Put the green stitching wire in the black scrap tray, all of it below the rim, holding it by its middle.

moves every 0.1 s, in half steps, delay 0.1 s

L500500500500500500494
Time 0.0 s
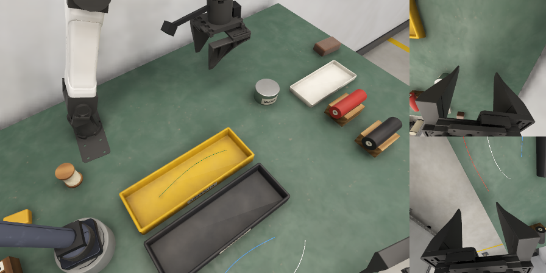C557 R561613251499600500457499590075 L498615384500600499456501590075

L497500488500498500500
L494502466500496500489
L488504431502492501500
L483508390502488501488
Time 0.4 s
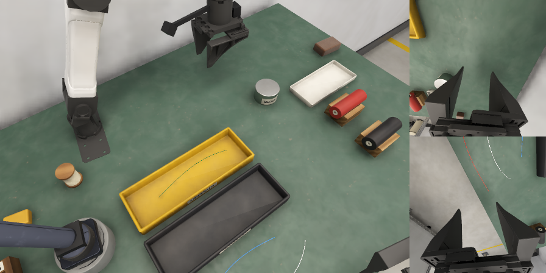C557 R561613251499600501457499590075 L497616382499600498456501590058

L483504357504484497500
L487500339504480495488
L487500335507474494500
L487502335507470494489
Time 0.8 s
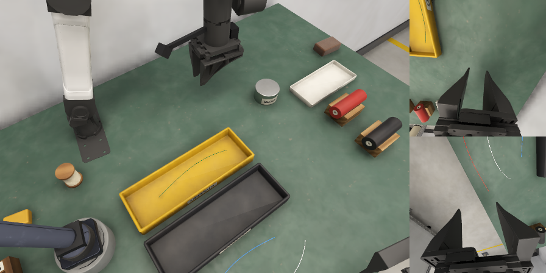C557 R561613252499600501457499590075 L494617363497600498455500589034

L485508334506468496500
L483512333506466496500
L483520342506466496500
L485530354504466495500
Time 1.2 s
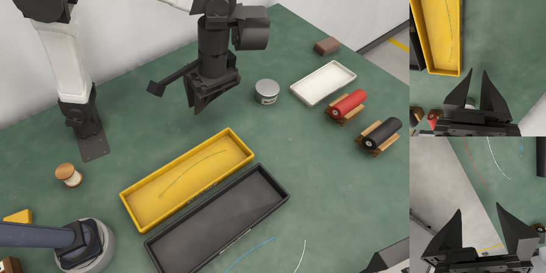C557 R561613252499600501457499590075 L492618343497600500449499586023

L489540378504468495500
L495546407504470495500
L503540437
L508530464503480493500
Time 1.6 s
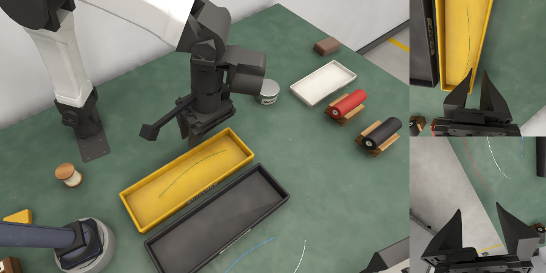C557 R561613252499600501457499590075 L489623326496600501442497581023

hold
hold
hold
hold
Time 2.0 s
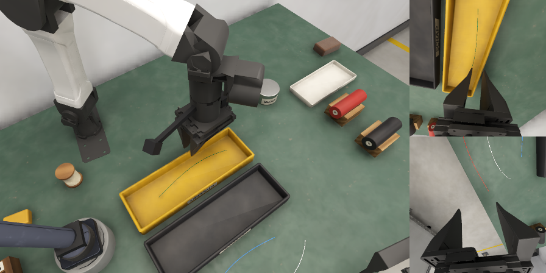C557 R561613252499600501457499590075 L490625322499600501437499577023

hold
hold
L499524493
L501540487504498500500
L500560485505500498500
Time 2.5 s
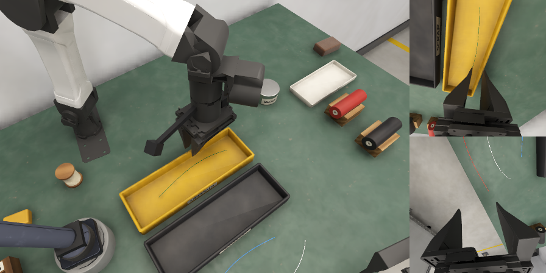C557 R561613252499600501457499590075 L491625322500600501436499577023

L500578485505500498500
L501586487
L503586493
L507582494
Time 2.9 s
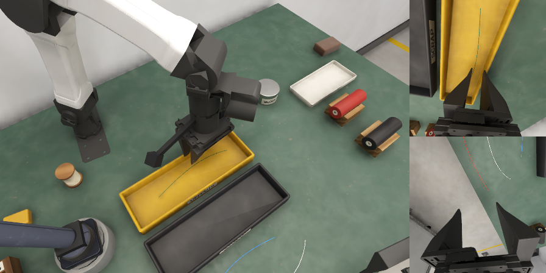C557 R561613252499600501457499590075 L490633321499600502437498577023

L509574495
L505560498
hold
hold
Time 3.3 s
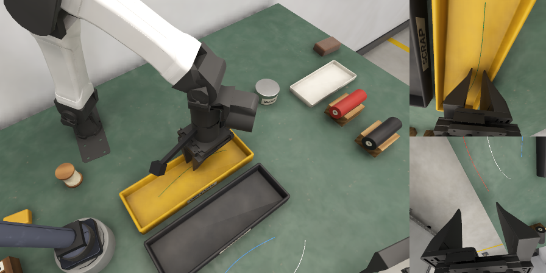C557 R561613252499600501457499590075 L491639320501600502436499577023

L500536500503498499477
hold
hold
hold
L500518500
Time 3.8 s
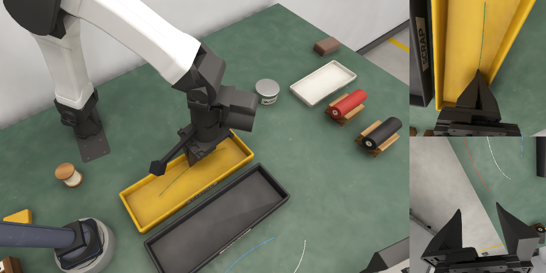C557 R561613252499600501457499590075 L491639320501600502436499577000

L498484499
L500448500
L500412500
L501388498
L508380493502500496500
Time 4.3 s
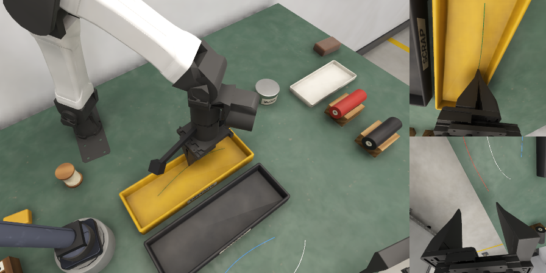C557 R561613252499600501457499590075 L491635320500600503436498577000

L503396493
hold
L485460500
hold
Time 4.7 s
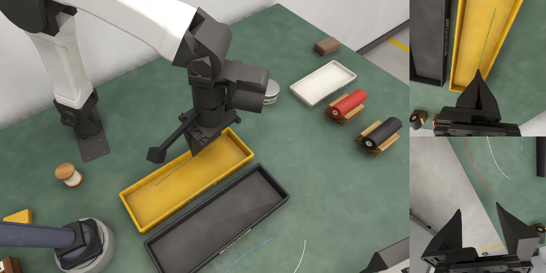C557 R561613252499600501457499590075 L493624319502600502436500577000

hold
hold
hold
L514474480501500494500
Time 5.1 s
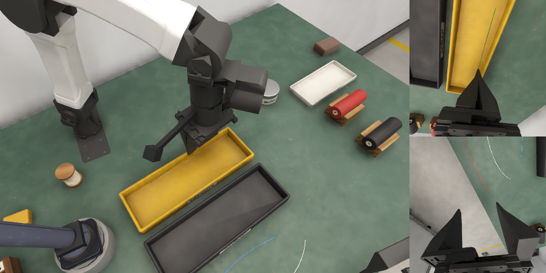C557 R561613252499600501457499590075 L490624320499600503436497577000

L522464462501502494500
L539452430502504492500
L553450401503506493500
L560466382504508497500
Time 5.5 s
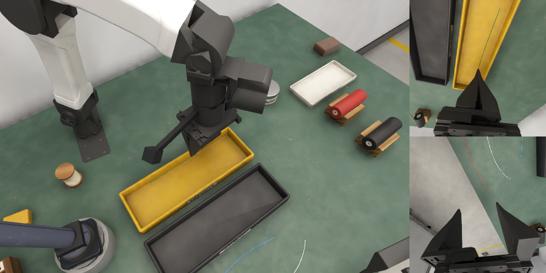C557 R561613252499600501457499590075 L495618314504600502438501579000

L558486375506506501500
L551512381507506503500
L545532395507504503500
L535544417507502503500
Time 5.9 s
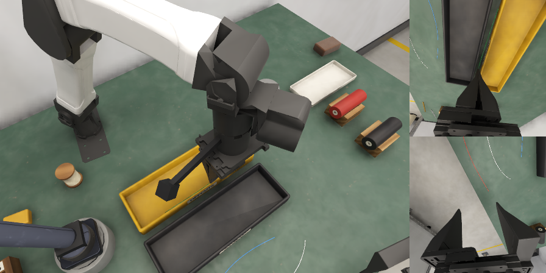C557 R561613252499600501457499590075 L504616296507600502443502582000

L524548439507500503500
L517538464
L512526479
L507514490504498500500
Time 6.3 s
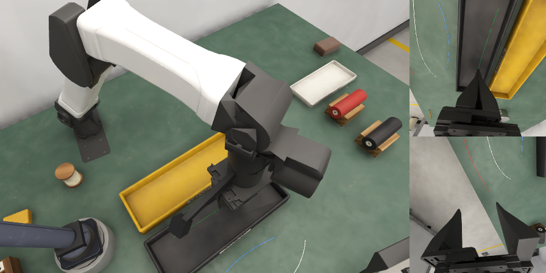C557 R561613251499600501457499590075 L507621289505600504444500583000

hold
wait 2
L503506495
hold
hold
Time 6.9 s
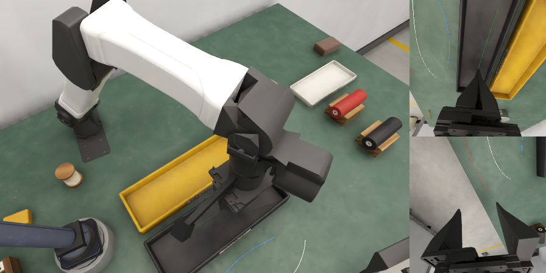C557 R561613252499600501457499590075 L507621289506600504443500582000

L502530490
L503556488504502502500
L503586488503502504500
L501614489
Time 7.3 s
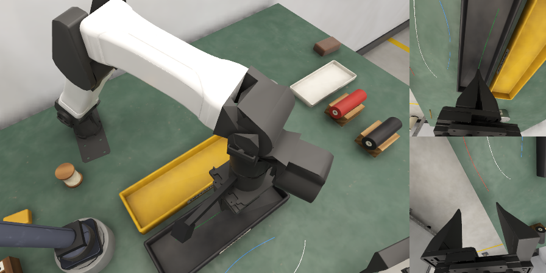C557 R561613252499600501457499590075 L508622288506600504443501582000

L499624493
L501612494
L506580492
L510550489
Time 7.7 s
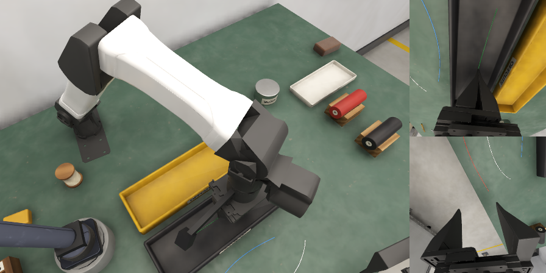C557 R561613252499600501457499590075 L506635288502600506444496583000

hold
hold
hold
hold
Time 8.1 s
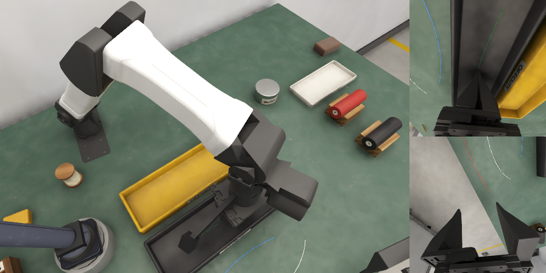C557 R561613252499600501457499590075 L508637287506600504444500583000

L494520499503500504524
hold
hold
hold
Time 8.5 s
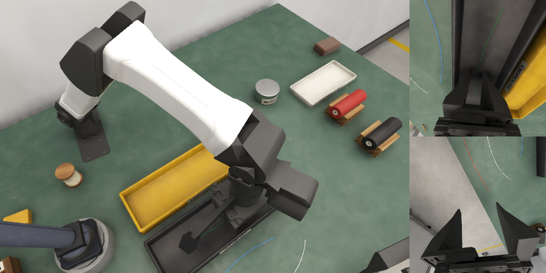C557 R561613252499600501457499590075 L508637287506600504444500583024

L493504501
L493474501
L489438504
L484398510
L475370526502500501520
L453364553
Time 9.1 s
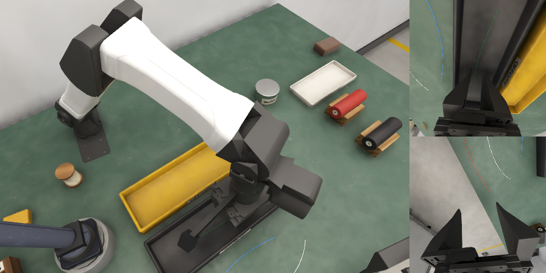C557 R561613252499600501457499590075 L508633288504600505444499583024

L429370586502500501540
L413388610500502500522
L410420621502502501511
L418456614
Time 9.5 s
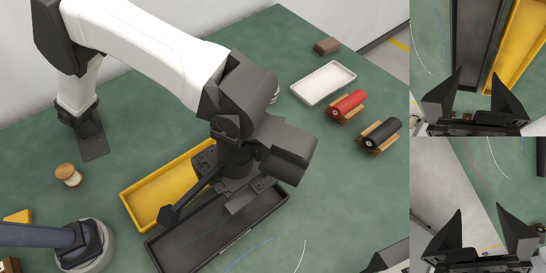C557 R561613251499600501457499590075 L500615298506600504443501582075

L439482584
L461496550
hold
hold
